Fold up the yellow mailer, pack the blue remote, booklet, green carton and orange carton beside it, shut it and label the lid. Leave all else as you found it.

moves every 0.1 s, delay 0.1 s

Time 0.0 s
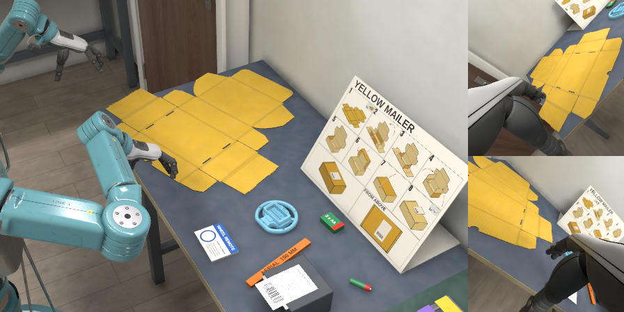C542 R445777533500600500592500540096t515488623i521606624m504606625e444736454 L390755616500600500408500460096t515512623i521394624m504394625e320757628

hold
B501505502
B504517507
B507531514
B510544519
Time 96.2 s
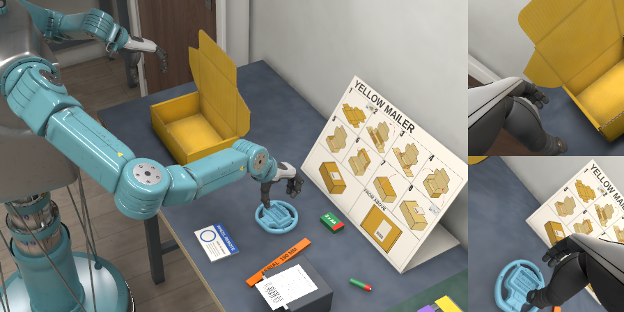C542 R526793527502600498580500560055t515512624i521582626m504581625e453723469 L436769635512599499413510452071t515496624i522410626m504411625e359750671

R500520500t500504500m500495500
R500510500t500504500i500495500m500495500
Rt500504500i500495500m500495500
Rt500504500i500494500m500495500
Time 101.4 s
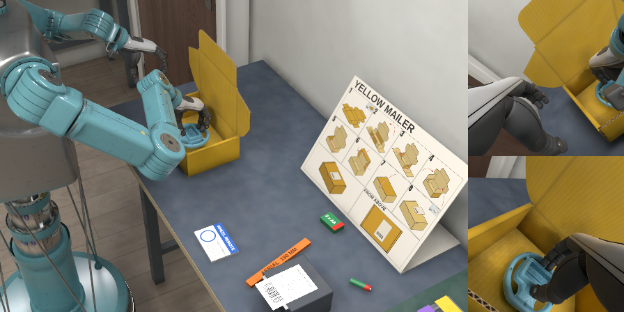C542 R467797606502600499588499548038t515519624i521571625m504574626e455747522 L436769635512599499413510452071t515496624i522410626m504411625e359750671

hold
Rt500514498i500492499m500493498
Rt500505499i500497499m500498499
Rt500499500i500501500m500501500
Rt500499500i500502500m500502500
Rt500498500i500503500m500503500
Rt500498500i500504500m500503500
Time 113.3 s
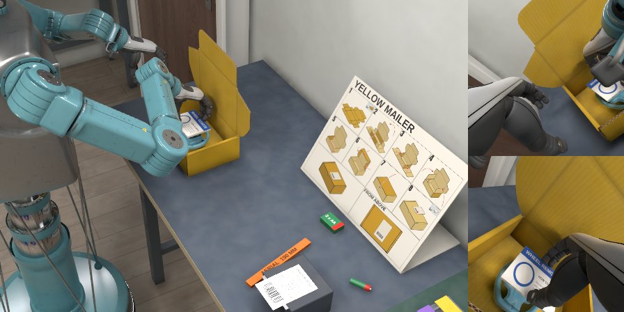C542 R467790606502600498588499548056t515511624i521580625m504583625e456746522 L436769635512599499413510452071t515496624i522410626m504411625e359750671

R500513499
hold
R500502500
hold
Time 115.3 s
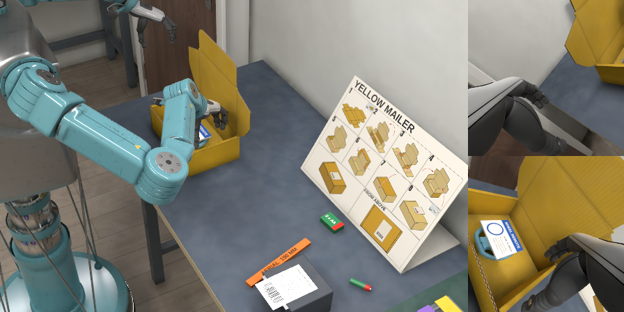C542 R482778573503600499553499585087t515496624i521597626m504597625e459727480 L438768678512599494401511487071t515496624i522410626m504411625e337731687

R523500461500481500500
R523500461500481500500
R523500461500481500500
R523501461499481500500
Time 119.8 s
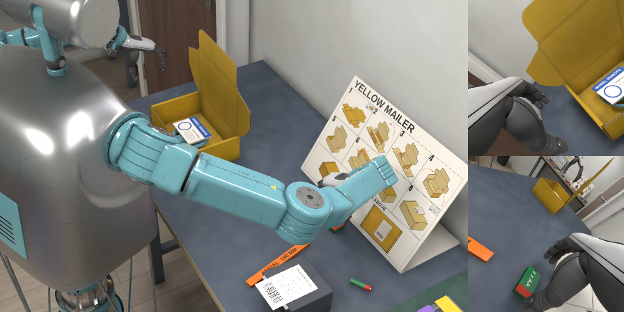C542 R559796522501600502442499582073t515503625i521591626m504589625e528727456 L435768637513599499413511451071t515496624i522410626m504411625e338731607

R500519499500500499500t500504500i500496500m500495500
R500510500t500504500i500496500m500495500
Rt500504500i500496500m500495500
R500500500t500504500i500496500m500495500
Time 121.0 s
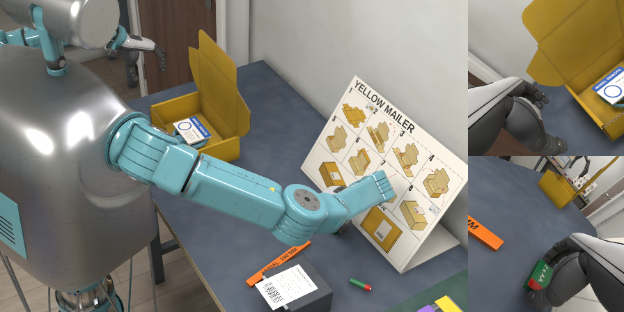C542 R559803521502600502442499582052t515511624i521578625m504577626e528730458 L435768637513599499413511451071t515496624i522410626m504411625e338731607

Rt501515499i500492499m500495499
Rt501515499i500491499m500494499
Rm500493499
hold
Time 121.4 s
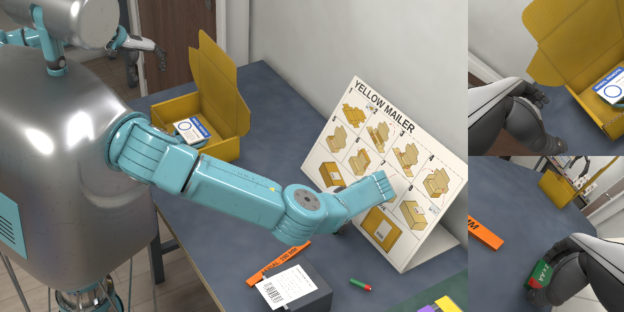C542 R559803522502600502442499582050t515512625i521577625m504577626e528730458 L435768637513599499413511451071t515496624i522410626m504411625e338731607

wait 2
R500493500
R500484500
R501468500
R501455500e506477486
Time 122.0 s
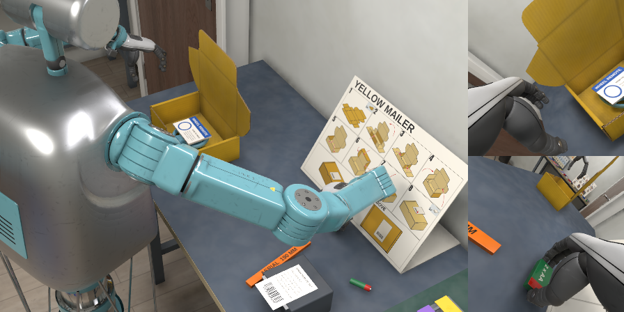C542 R559796522502600502442499582050t516512625i521577625m504577626e528726455 L435768637513599499413511451071t515496624i522410626m504411625e338731607

R500449500
R497452501500501501500
R485470508500508500500
R471489515500515500500
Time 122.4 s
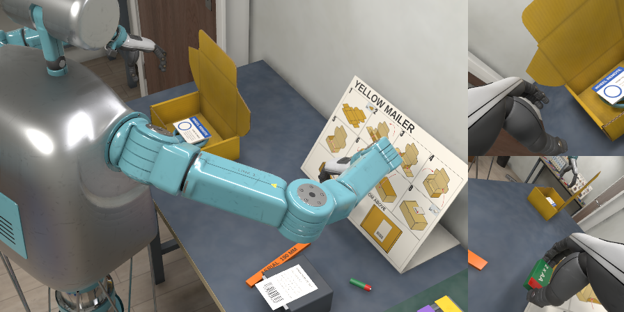C542 R557777523502600502446500584050t516512625i521577625m504577626e530718448 L435768637513599499413511451071t515496624i522410626m504411625e338731607

R463499518500518500500
R462501519500519501500
R462500519500519501500
R462500519500519501500
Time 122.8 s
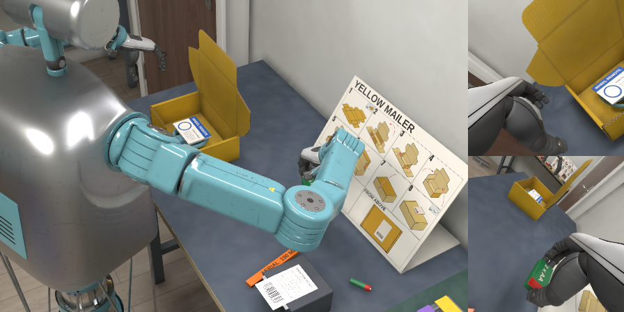C542 R539777532503600500475500597050t516512625i521577625m504577626e528715442 L435768637513599499413511451071t515496624i522410626m504411625e338731607

R461500519501518500500
R461500520501518500500
R462500520501519501500
R463500519500519501500e502513517
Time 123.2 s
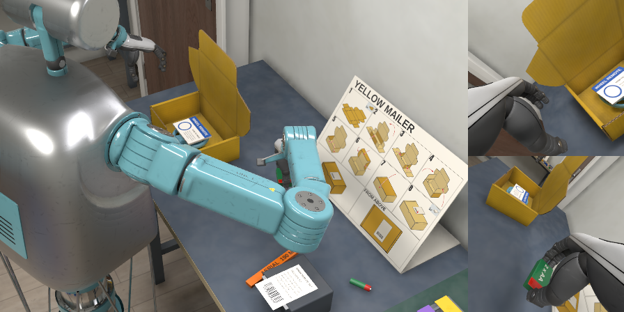C542 R524777539503600500498500600050t516512625i521577625m504577626e528718444 L435768637513599499413511451071t515496624i522410626m504411625e338731607

R463499519500519500500e502516523
R463499520501519500500
R463500520501519500500
R463500520500519500500
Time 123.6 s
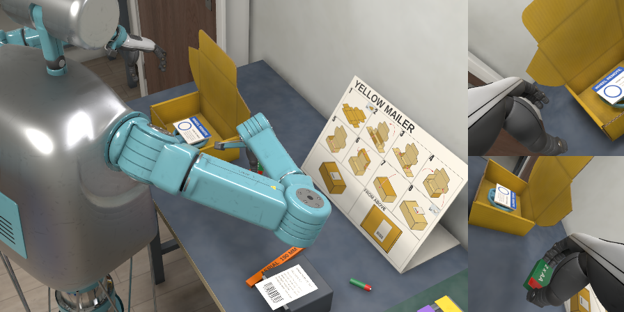C542 R508777547503600500526499597050t516512625i521577625m504577626e528727456 L435768637513599499413511451071t515496624i522410626m504411625e338731607

R463500519500519500500
R463499520500519500500
R466499522500519500500e482526554
R470500526500519500500e478521556
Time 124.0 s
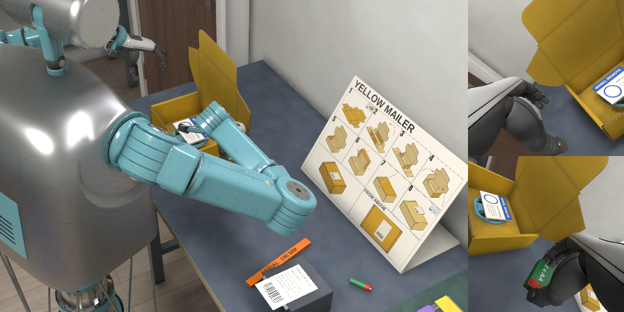C542 R492777556502600499552499585050t516512625i521577625m504577626e522740477 L435768637513599499413511451071t515496624i522410626m504411625e338731607

R477500532500519500500
R482500537500518500500
R484500538500518499500t499514498
R484500539500518499500
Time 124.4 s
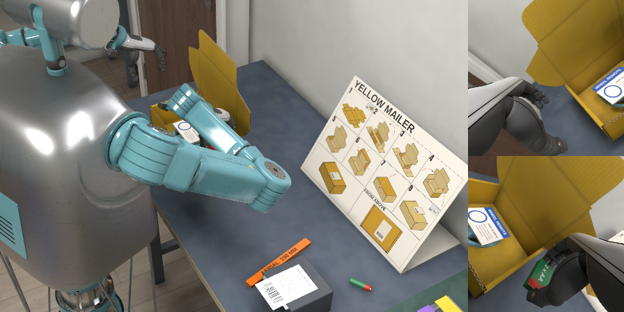C542 R484777571502600499574499567050t515512625i521577625m504577626e510746500 L435768637513599499413511451071t515496624i522410626m504411625e338731607

R484500539500518500500
R485503536500517500500
R491520522500511500500e477501519
R497539508e490509499
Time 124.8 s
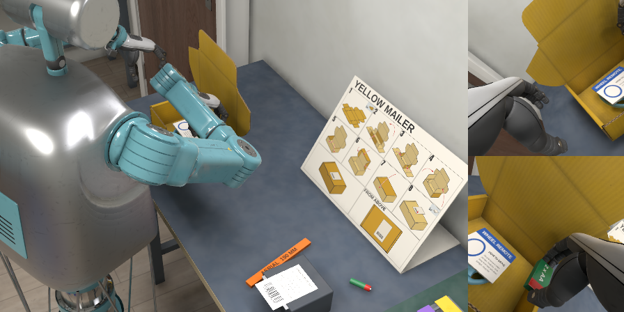C542 R478780586502600497587500548050t514512624i521577625m504577626e496746515 L435768637513599499414511451071t515496624i522410626m504411625e338731607

R501550500t501515498e494515489
R501549499e493516489
R500536499e495511492
R500522500
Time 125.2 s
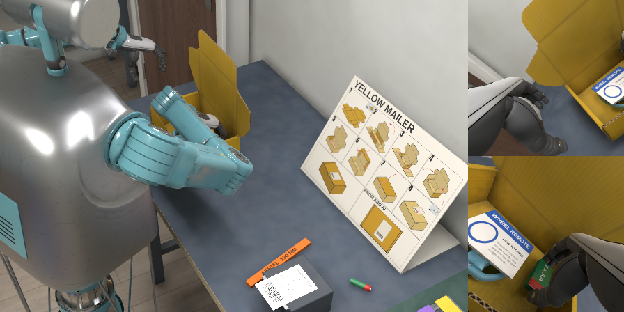C542 R478799586502600497588500548050t515512624i521577625m504577626e493751512 L435768637513599499413511451071t515496624i522410626m504411625e338731607

R501510500
hold
hold
R500500499t501511499i499494499m500495498
Rt500504500i500498500m500498500
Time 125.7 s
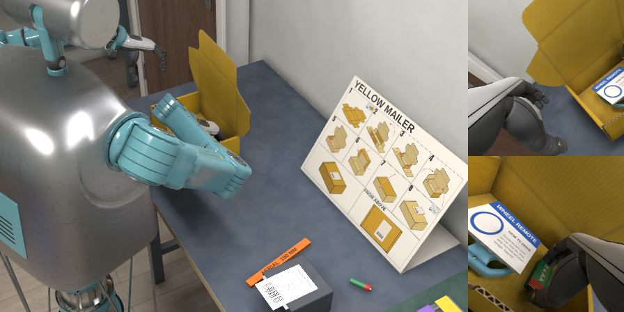C542 R478802586502600498587500548050t515512624i521577625m504577626e493752511 L435768637513599499413511451071t515496624i522410626m504411625e338731607

R500500500t500499500i500501500m500501500
Rt500499500i500501500m500502500
Rt500499500i500502500m500502500
Rt500498500i500502500m500502500
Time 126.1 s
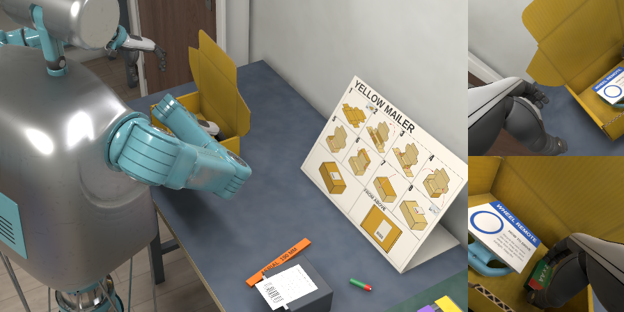C542 R478802586502600498587500548054t515510624i521579625m504579626e493752511 L435768637513599499413511451071t515496624i522410626m504411625e338731607

Rt500495500i500507500m500507500
Rt500492500i500511500m500511500
Rt500495500i500509500
Rt500498500
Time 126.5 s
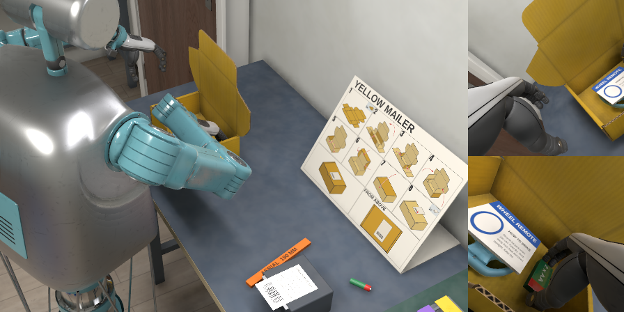C542 R478802586502600498587500548069t515504624i521587626m504587626e493752511 L435768637513599499413511451071t515496624i522410626m504411625e338731607

R500498500
R500484500
R500469500
R500463499
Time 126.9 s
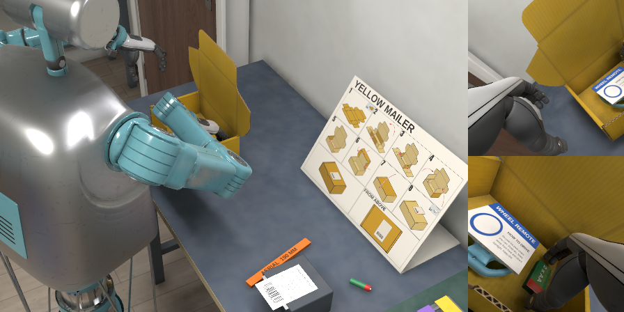C542 R478795586502600498587500549072t515503624i521590626m504590626e494751512 L435768637513599499413511451071t515496624i522410626m504411625e338731607

R499463498
R496463495e507488507
R495466490500499500500
R504479481500493499500
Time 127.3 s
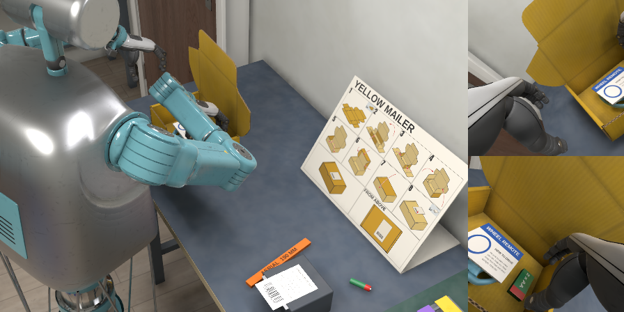C542 R477781584502600498587499549072t515503624i521590626m504590626e497746514 L435768637513599499413511451071t515496624i522410626m504411625e338731607

R515494474500486500500
R520501470499482500500
R521501470499481500500
R520500470500482500500e533491456
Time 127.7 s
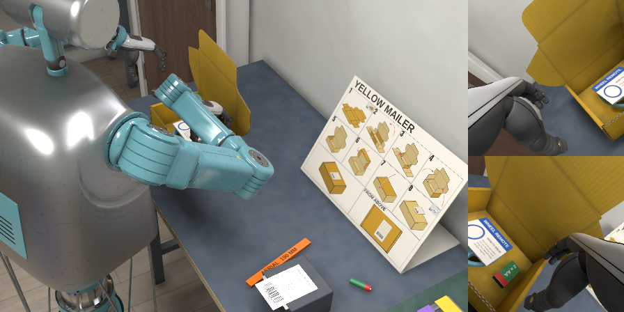C542 R484778571503600499573499569072t515503624i521590626m504590626e510746499 L435768637513599499413511451071t515496624i522410626m504411625e338731607

R520500470500482500500
R520500470499482500500
R520501470499482501500
R520501470500482501500
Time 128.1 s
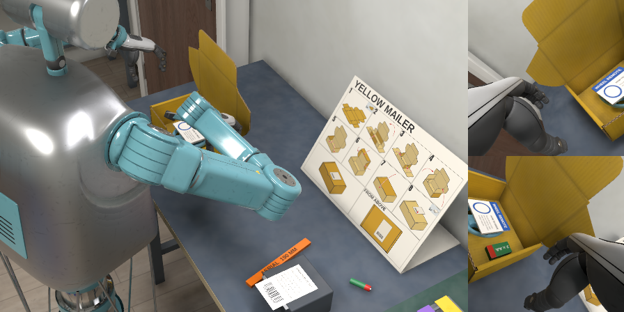C542 R492778560503600499554499584072t515503624i521590626m504590626e522740478 L435768637513599499413511451071t515496624i522410626m504411625e338731607

R520500470500482500500
R520500471500482500500
R520501471500482501500
R521500470500482501500
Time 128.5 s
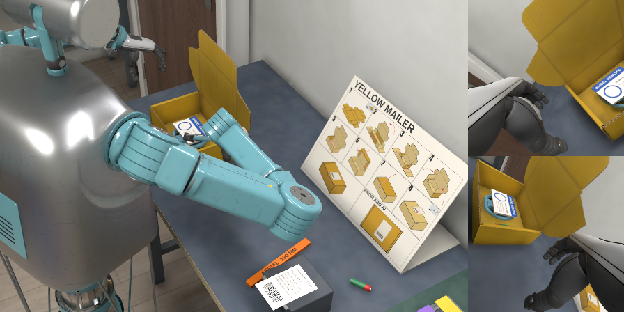C542 R501778545503600500526499597072t515503624i521590626m504590626e527729456 L435768637513599499413511451071t515496624i522410626m504411625e338731607

R520500470500481500500
R520500470499481500500
R520500470499482500500
R521500471500482501500
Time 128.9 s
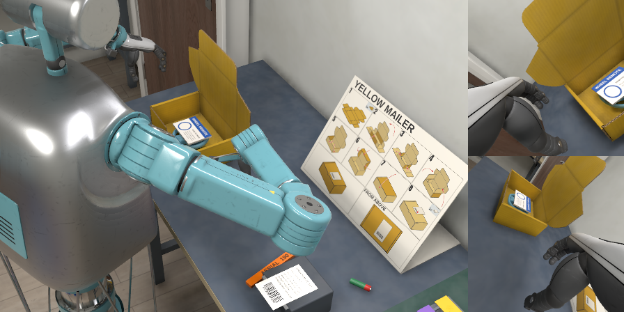C542 R509778534503600500502500600072t515503624i521590626m504590626e527716439 L435768637513599499413511451071t515496624i522410626m504411625e338731607

R521501470500482501500
R521501470500482500500
R520500470500482500500
R520500470500481500500
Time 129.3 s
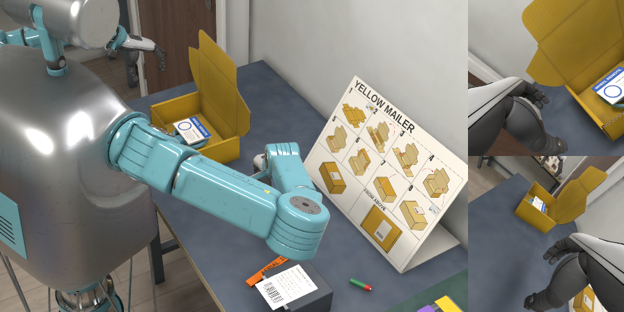C542 R518778521502600501476499597072t515503624i521590626m504590626e523706429 L435768637513599499413511451071t515496624i522410626m504411625e338731607

R520501471500481500500
R519501471500481500500
R519500470499481500500
R520499470499481500500
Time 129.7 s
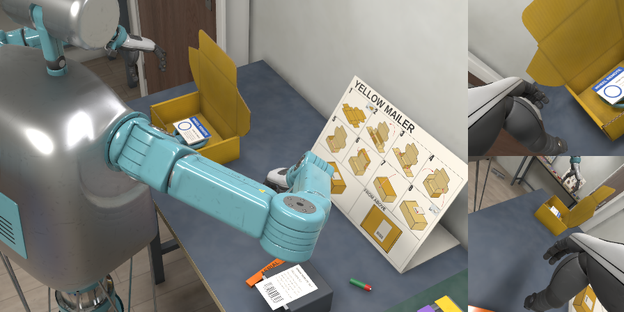C542 R527778508502600502450499587072t515503624i521590626m504590626e521702425 L435768637513599499413511451071t515496624i522410626m504411625e338731607

R519500473500482500500
R511500484500489500500
R503500494500496500500
hold
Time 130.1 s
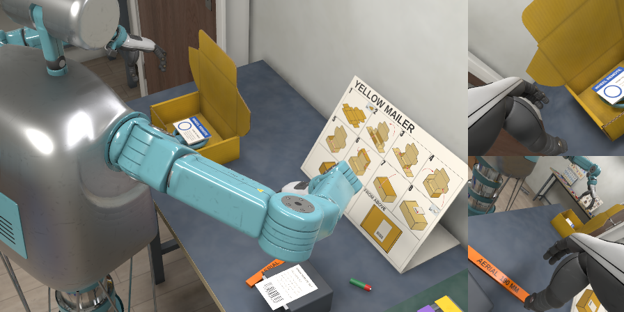C542 R533778499501600503434499575072t515503624i521590626m504590626e521701425 L435768637513599499413511451071t515496624i522410626m504411625e338731607

hold
hold
hold
R500501501
hold
